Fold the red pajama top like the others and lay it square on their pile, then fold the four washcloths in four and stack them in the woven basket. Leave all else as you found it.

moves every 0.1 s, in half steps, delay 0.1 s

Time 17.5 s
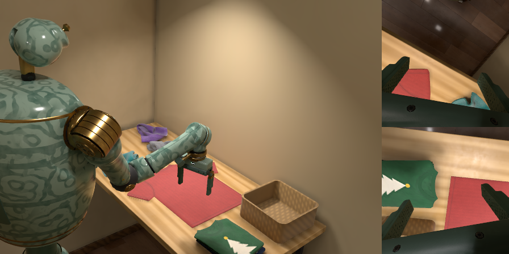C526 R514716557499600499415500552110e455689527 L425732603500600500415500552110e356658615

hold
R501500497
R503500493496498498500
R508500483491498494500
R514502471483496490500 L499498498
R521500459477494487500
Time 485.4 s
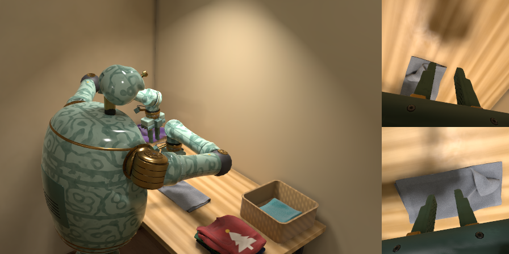C526 R494741618500600500434500575030e535689559 L470726668507600506565491576030e395664680

hold
R501500502502496499470 L498498504500496500504
R502502503502492499500 L496496508500494500500
R503502505500492500500 L493496512500492500500
R505502507500490500500 L492496513500492500500
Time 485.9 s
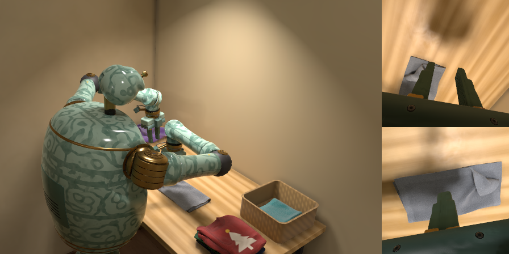C526 R494741619500600500432500573000e535690559 L469725669507600506563491577034e395664680

R506504508500488500500 L491494516502490499500
R507506510500486500500 L491492518502488499500
R506506513500484500500 L487492521502486499500
R506506515502482499500 L487494523502486499500
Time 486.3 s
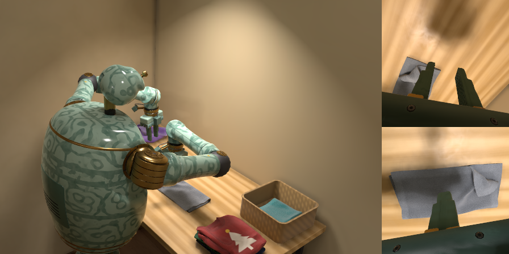C526 R496742621500600500426500567000e534691559 L468724673507600507557491582034e392663680

R506510515502480499500 L486494526500484500500
R507512517500480500500 L485492527500482500500
R508512519500478500500 L485492527502482499500
R506512520503478501500 L485492527502482499500
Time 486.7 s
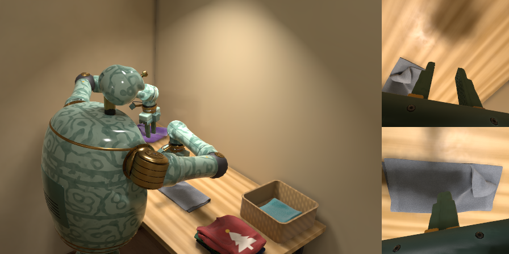C526 R498744625500600500417501555000e532693561 L465723678507599508546490588034e389663679

R504512519503478501500 L486492529502482499500
R505514518502478499500 L486492529502482499500
R505514521502478499500 L484492530502482499500
R503514522500478500500 L484492530502480499500
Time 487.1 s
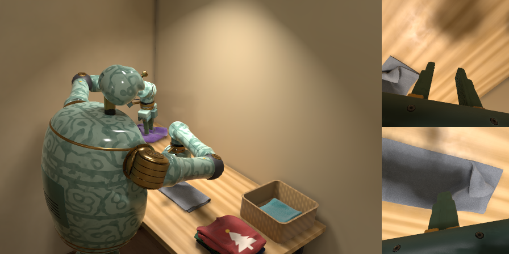C526 R499748629500600500408500540000e529696562 L461721685506599510533489594034e386663679

R504516524502478499500 L484494530501478497500
R504520527502478499500 L486494529501476497500
R502522528502478499500 L486492529501474497500
R501522530502478499500 L486492529499472496500
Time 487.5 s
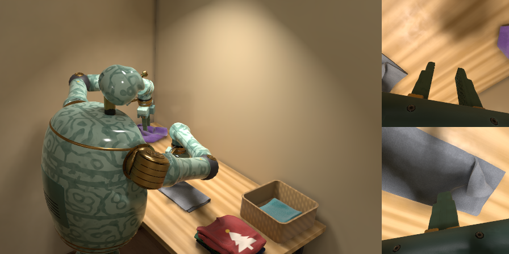C526 R500752634500600500403500523000e524699566 L458720692506599511517488598034e383663678

R501524533502478499500 L487492531499472496500
R498524533502478499500 L487494531501474497500
R498524528503478501500 L486494529502474496500e491492497
R498522526503478501500 L486494529501474494500
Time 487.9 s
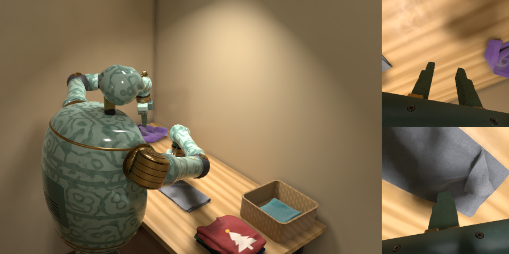C526 R500757641501600500400501506000e516700570 L455719699507599512495489599034e381663678

R498518518502478499500 L486496529499474496500
R499514513502480499500 L484498530499472496500
R498512508500488500500 L486498529499470496500
R498510504 L486498529499466496500
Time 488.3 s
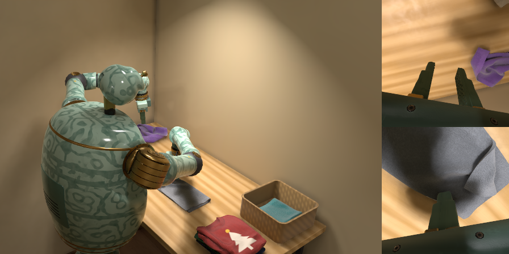C526 R500762646500600500401500489000e510700574 L452718706508599513474489596034e379663677

R496510501 L485500527499464496500
R497508499 L485500527498466494500
R499506498 L486498526498468494500
R497506499 L487498523499470496500
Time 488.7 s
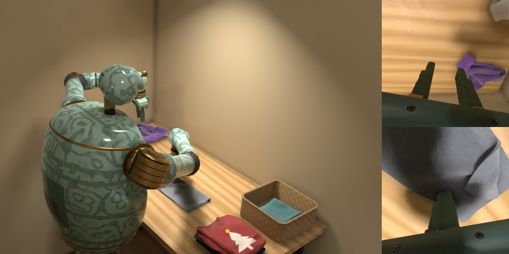C526 R499764646500600500401500488000e508701574 L449718712508599514449492586034e378663677

R497504499 L487498521501474497500
R496504498 L489500520501476497500
L490500517499480496500
R498502497 L490498514499482496500
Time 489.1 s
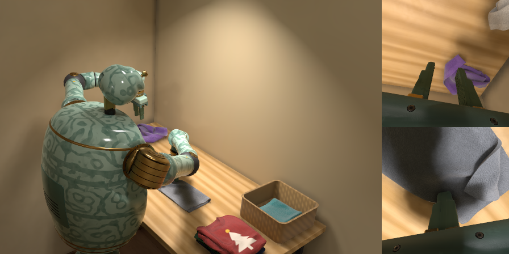C526 R499765646500600500401500488000e507701574 L447718718508599515432495573034e378663677

L493498512501484497500
R498500497 L496498508500488500500
L498498504500494500500
hold
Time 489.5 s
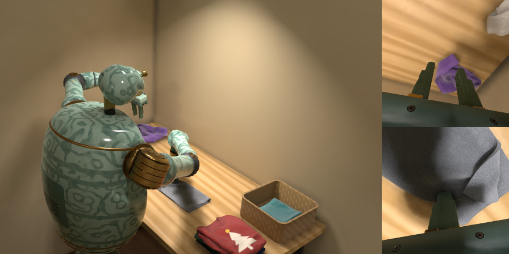C526 R498766646500600500401500488000e508702574 L445718720508599515424496565034e378663677

hold
hold
R494498499
R489498498
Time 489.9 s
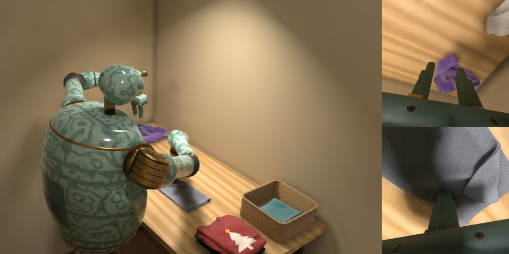C526 R498766646500600500401500488000e508702574 L445718721508599515423497564034e378663677

R483498497
R479498495
R475498495
R471498496
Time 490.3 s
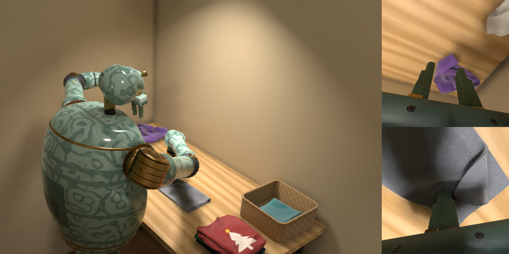C526 R494766645500600500401500488000e507703574 L445718721508599515423497564034e378663677

R471498496
R469498494
R468500495
R468500495
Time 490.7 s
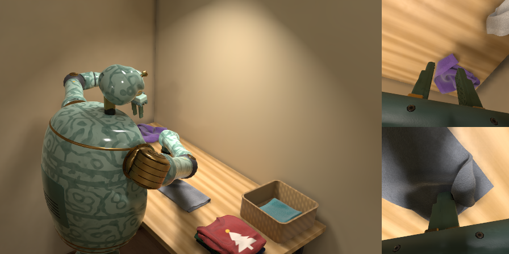C526 R488765644501600500401501488000e506704574 L445718721508599515423497564034e378663677

R469498494
R469496494
R469494494
R471494496
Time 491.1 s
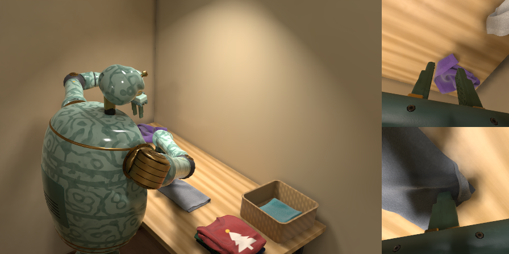C526 R481765644501600500401501488000e504704574 L445718721508599515423497564034e378663677

R473490496
R478486496
R482482495
R486480497
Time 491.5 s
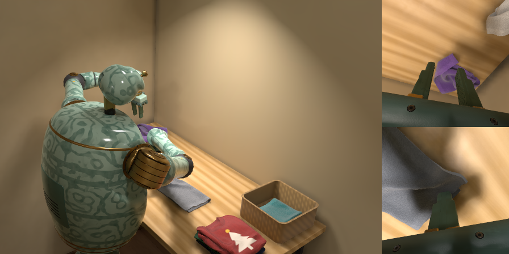C526 R475763643501600500401501488000e502704575 L445718721508599515423497564034e378663677

R489482498
R492486498
hold
hold
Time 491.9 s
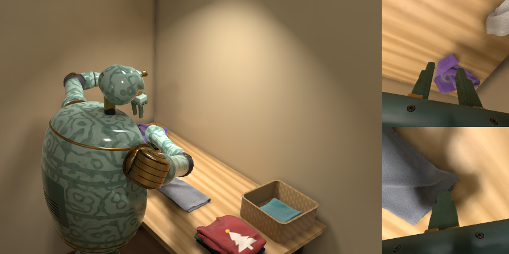C526 R473760643501600501401501488000e502703576 L445718721508599515423497564034e378663677

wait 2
R502492496500506500540
R508486494498510501540
R516482492498514501528
R517478489500518500500
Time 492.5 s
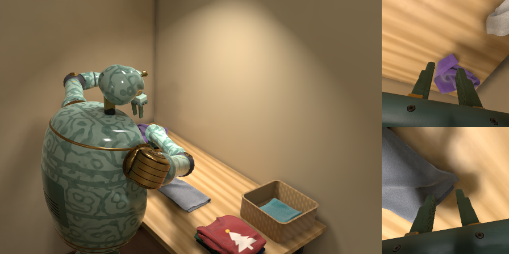C526 R474758642500600500400500492040e503702576 L445718721508598515423497564034e378663677

R520474486500522500500
R525474483498526501500
R528476484498526501500
R529480482498528501500
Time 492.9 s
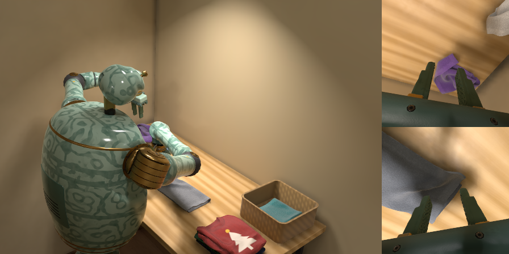C526 R478753639500600500400500509046e510701574 L445718721508598515423497564034e378663677

R528486481498528501500
R530490480499528498500
R531492479499528498500
R530490477498528501500
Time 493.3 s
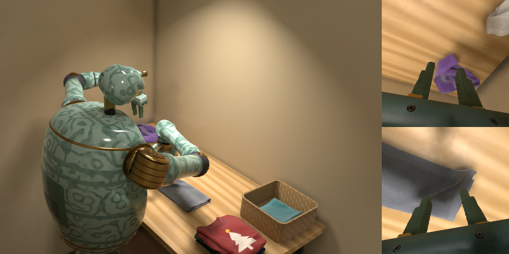C526 R485749635500600500405500530046e517699570 L445718721508599515423497564034e378663677

R531490479498528501500
R530494480500528500500
R530496480500528500500
R531496481497528499500
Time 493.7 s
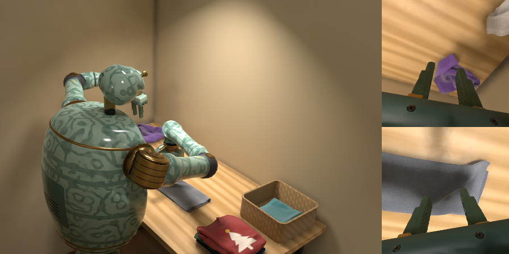C526 R492748631499600500413499550046e525697565 L445718721508599515423497564034e378663677

R529496482497526499500
R526498485500524500500
R524506489500522500500e512508482
R519514492500520500500
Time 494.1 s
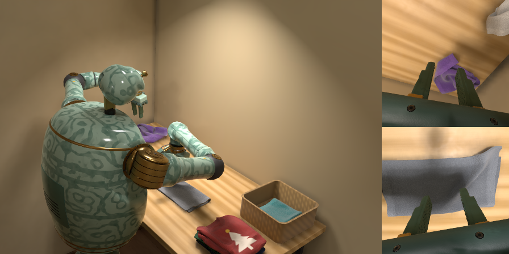C526 R498747627499600500426500567046e530696561 L445718721508599515423497564034e378663677

R514516495500516500500
R509514496500512500500
R505508497
R502502499
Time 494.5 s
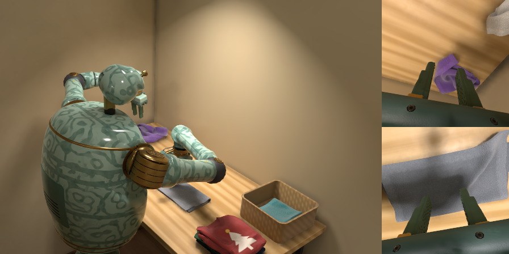C526 R502750626499600500435499576046e531698559 L445718721508599515423497564034e378663677

hold
hold
R502516499
R503534501
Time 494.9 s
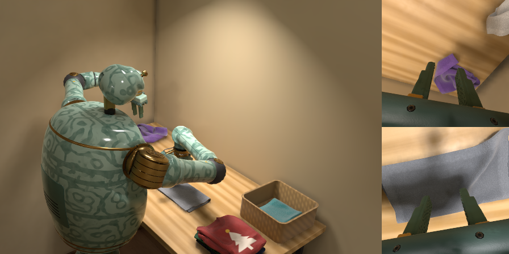C526 R502751626499600500435499576046e531698559 L445718721508598515423497564034e378663677

R504544502
R504548502499500498500
R503544501
R501536502502500499500
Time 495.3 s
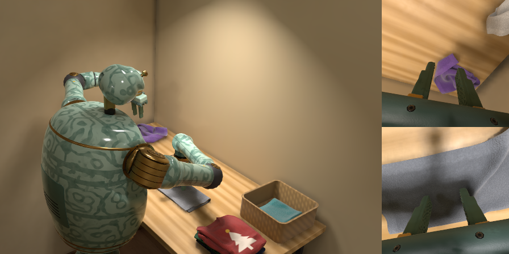C526 R503761626500600499435501576046e528703558 L445718721508599515423497564034e378663677

R500520500
R500506500
R502500499
hold
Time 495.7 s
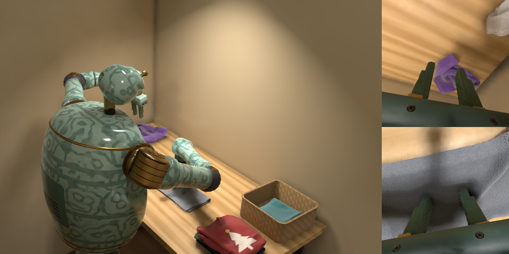C526 R503765626500600500435500576046e527706558 L445718721508598515423497564034e378663677

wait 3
R500502500
R500506500
R499506498
R499506498
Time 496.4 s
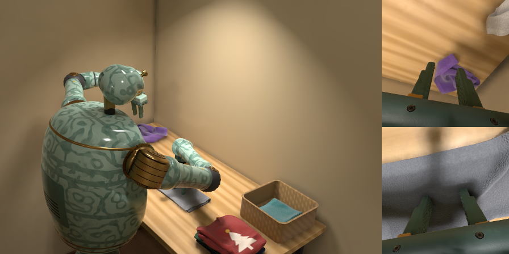C526 R504766626500600500435500576046e527706558 L445718721508599515423497564034e378663677

R499506498
R499506498
R499506498
hold
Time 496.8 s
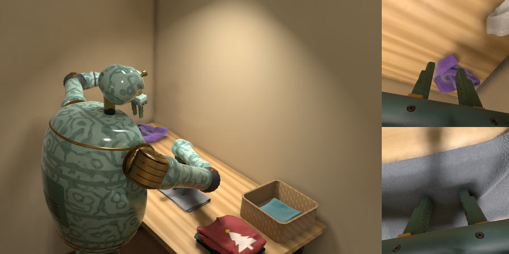C526 R504767626500600500435500576046e526707557 L445718721508598515423497564034e378663677

hold
R499506498500500500490
R499506498500500500490
R499506498500500500490
R499506498498502501490
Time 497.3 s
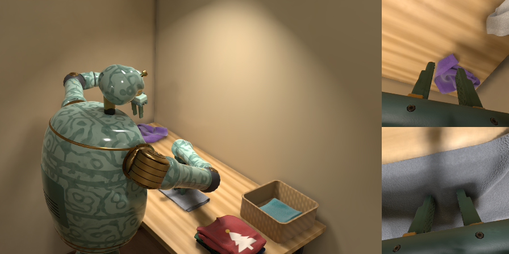C526 R503767626501600500435500576036e526707557 L445718721508598515423497564034e378663677

R499506498498502501490
R499504498500500500490
R499506498500500500490
R501506497500500500491
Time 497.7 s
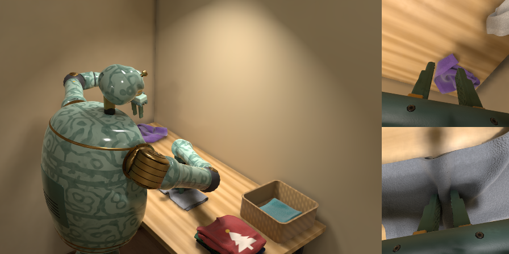C526 R503767627500600500435500576015e526707558 L445718721508598515423497564034e378663677

R501506497500500500492
R501506497500500500494
R501506497500500500494
R502506499498500501494
R501506497498500501495
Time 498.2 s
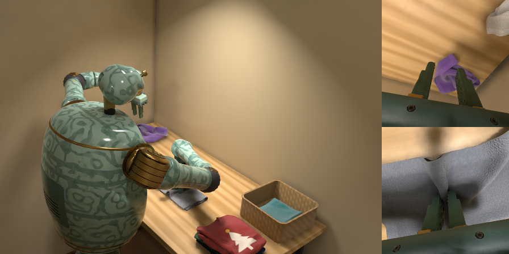C526 R503767627500600500435500576010e526707557 L445718721508598515423497564034e378663677

L500500500
hold
hold
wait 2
R501496497
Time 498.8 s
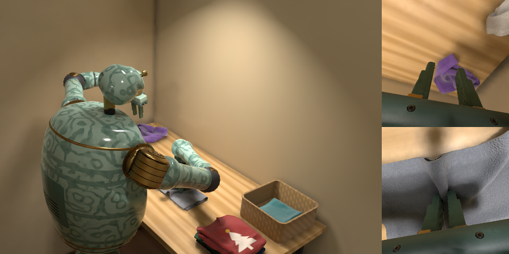C526 R503767627500600500435500576010e526707558 L445718721508598515423497564034e378663677

R501484497
R502474499
R502466499
R502458499
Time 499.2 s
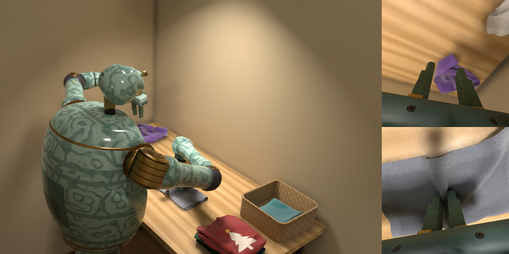C526 R504763626500600500435500576010e527705558 L445718721508599515423497564034e378663677

R503454501
R503448501
R507444500501500497500
R513436501
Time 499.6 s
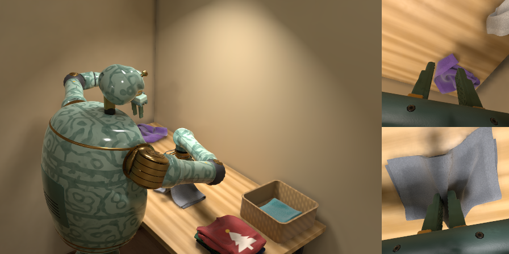C526 R504752627500600500435500576010e530699559 L445718721508599515423497564034e378663677

R521430503502502499500
R527432504503500498500
R532438505502500496500
R537452504502500496500e512474497
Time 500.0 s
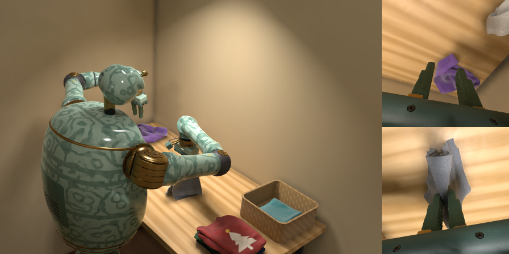C526 R509737627502600502435500576010e535689559 L445718721508599515423497564034e378663677

R541466506502500496500
R548478506504500495500
R552484506504500495500
R559488505505500494500
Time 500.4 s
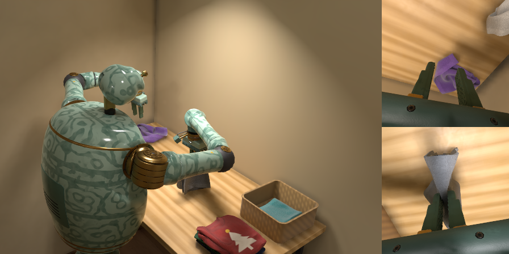C526 R519730628506600504436500577010e537685557 L445718721508599515423497564034e378663677

R567490505505502494500
R571492505505502494500
R573492504505500494500
R572494502504500495500
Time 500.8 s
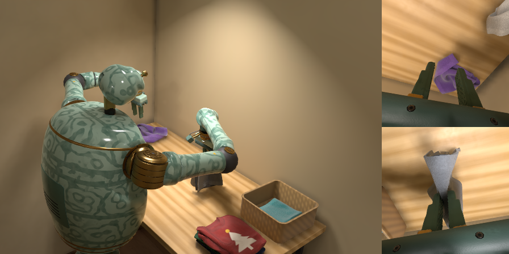C526 R534728629510599507436500577010e540684554 L445718721508598515423497564034e378663677

R570496500504500495500
R569498499507500495500
R565500497505500494500
R562502494504500495500
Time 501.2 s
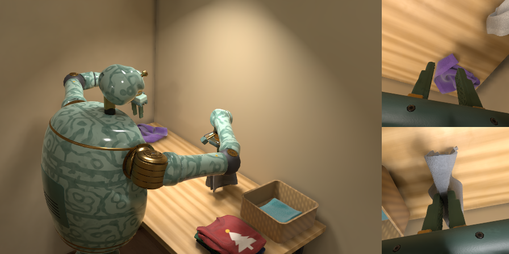C526 R550728629513599510436500577010e542684552 L445718721508598515423497564034e378663677

R559504494504500495500
R553504493
R548504492502500496500
R542504493504500495500
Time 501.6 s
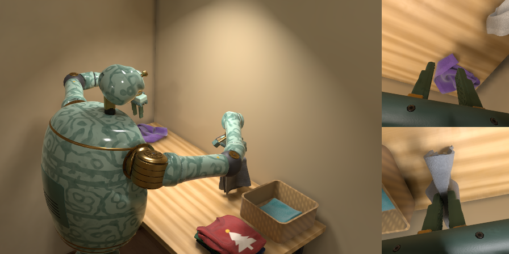C526 R562729628515598512436500577010e543685550 L445718721508598515423497564034e378663677

R534504494
R528502495
R523502494502500499500
R512500497
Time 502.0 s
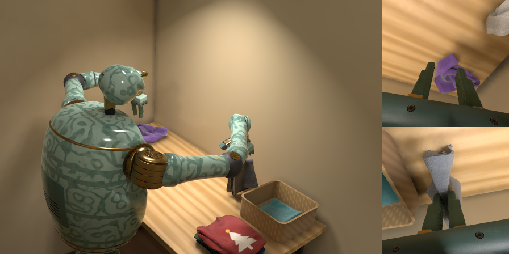C526 R570730626517598514436500577010e543685549 L445718721508598515423497564034e378663677

hold
hold
hold
hold
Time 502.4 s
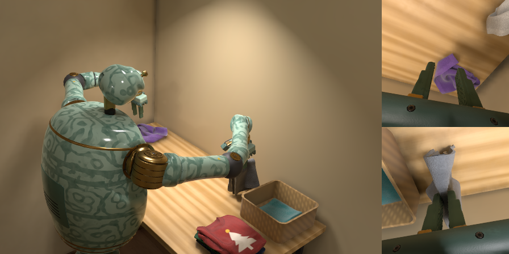C526 R571730626517598514436500577010e544685548 L445718721508599515423497564034e378663677

hold
hold
hold
hold
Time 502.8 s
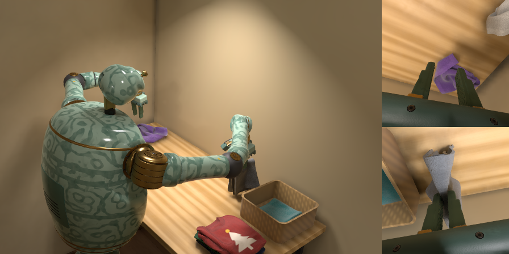C526 R571730626517598514436500577010e544685548 L445718721508599515423497564034e378663677

hold
hold
hold
hold
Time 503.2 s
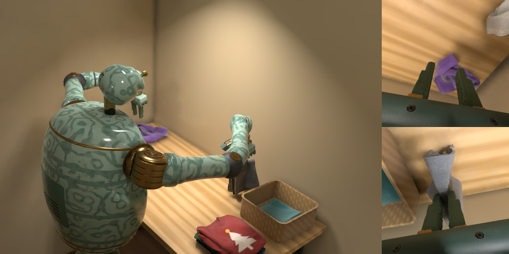C526 R571730626517598514436500577010e544685548 L445718721508599515423497564034e378663677

hold
hold
hold
hold
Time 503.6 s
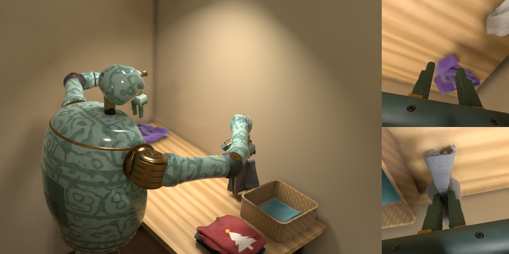C526 R571730626517598514436500577010e544685548 L445718721508599515423497564034e378663677

hold
hold
hold
hold
hold
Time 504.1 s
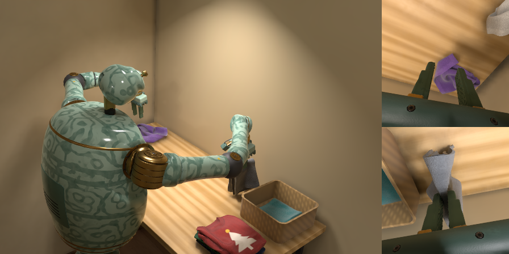C526 R571730626517598514436500577010e544685548 L445718721508599515423497564034e378663677

hold
hold
R504500495
R509502492503500501500
R512504489504500502500
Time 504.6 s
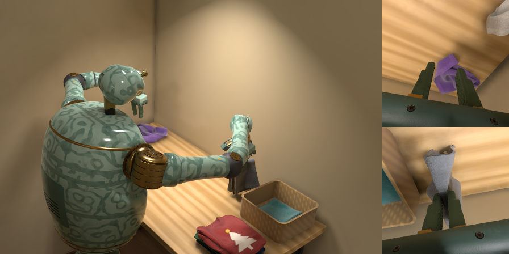C526 R571730626517598514436500577010e544685548 L445718721508599515423497564034e378663677

R514504485504500502500
R516504484504500502500
R518506483505498504500
R523506480505498504500
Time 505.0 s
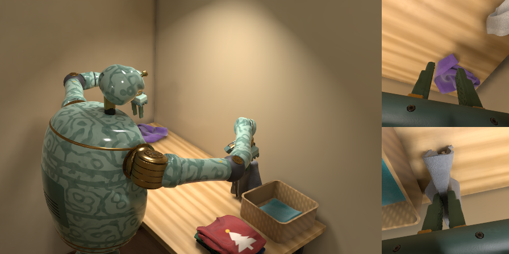C526 R574731623516597517436497577010e545687544 L445718721508599515423497564034e378663677

R523506477505500504500
R526506475506500505500
R527508472506498505500
R529508471505498504500
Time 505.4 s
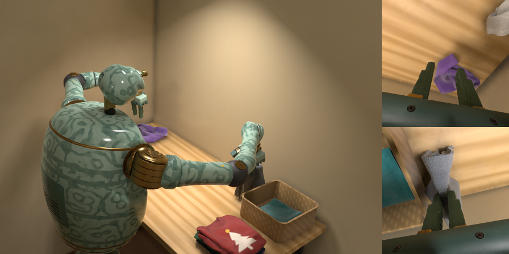C526 R580733618512597521436492576010e547688539 L445718721508599515423497564034e378663677

R529506471504498502500
R529508471505498504500
R527508469503498505500
R527506469502498503500
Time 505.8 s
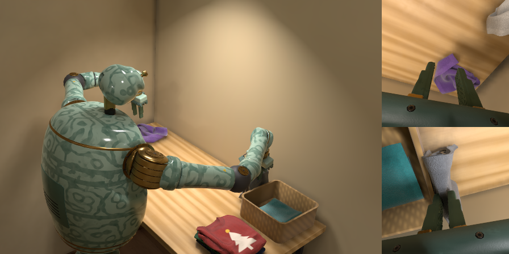C526 R586735612509597524435487575010e549690533 L445718721508599515423497564034e378663677

R527506469502500503500
R527508469502500503500
R529512468501498502500
R529514468
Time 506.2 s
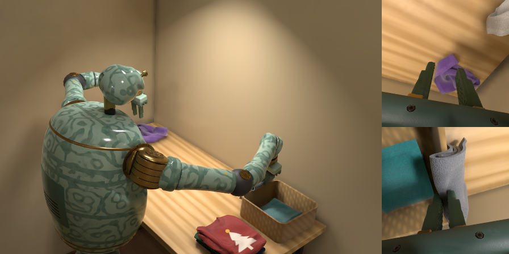C526 R592737605505596526435484574010e550691529 L445718721508599515423497564034e377663677

R527514469497498499500
R526512470
R527514469
R529516468496500498500
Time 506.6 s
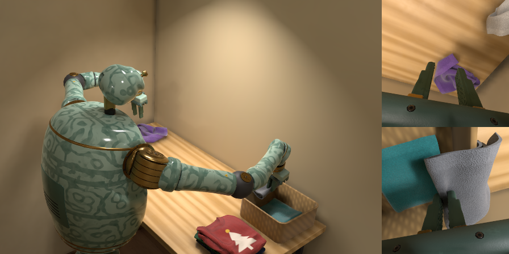C526 R598740598505597526434484573010e550691527 L445718721508599515423497564034e378663677

R526518468495498496500
R525518469494498495500
R525520469494500495500
R524522471494500495500
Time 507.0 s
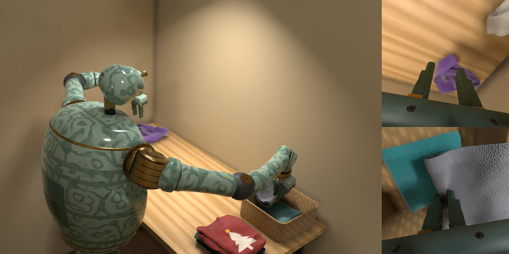C526 R604744591506597522433488573010e551692526 L445718721508599515423497564034e378663677

R524522471493500493500
R521520474493500493500
R519520475494500495500
R519518478495500496500
